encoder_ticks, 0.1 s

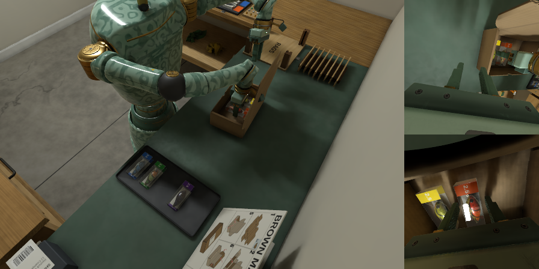R joints 107 -6 -105 66 129 -94 91, 523 79 21, 0 0 -100, 14 -99 0, 56. L joints 98 73 -70 120 131 -98 83, 466 280 144, 20 -33 -92, 6 -94 35, 35. Torso joints 236. Base. Camera 817 -555 817, -35 45 -82, 79 62 0
3270,1976,859,2803,3516,983,3081,56,3161,2884,1250,3414,3539,931,2991,35,236,0,0,2048

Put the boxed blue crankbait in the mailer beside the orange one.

3278,1977,862,2804,3524,976,3083,56,3161,2884,1250,3414,3539,931,2992,35,236,0,0,2048
